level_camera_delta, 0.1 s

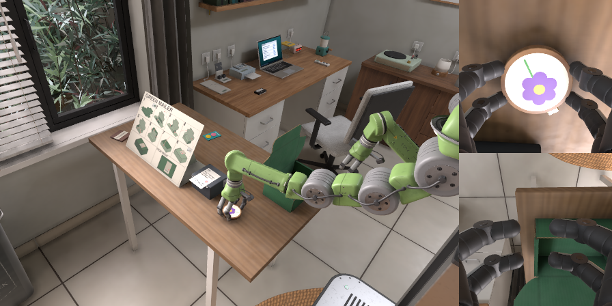R 544 784 971, -16 98 14, -67 0 -74, 25, tips 19 -21 131, 18 20 131, -18 20 130, -18 -20 131. L 73 934 849, 2 100 -1, -65 0 -76, 62, tips 19 40 146, 18 -38 143, -18 -38 143, -18 41 146. Base. Camera 953, 4 60 80, 100 -7 0

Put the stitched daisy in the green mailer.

R500500500500500500501t500500500i500500500m500500500r500500500 L500461500500500500486t500492499i500510499m500510498r500490499 B500500500
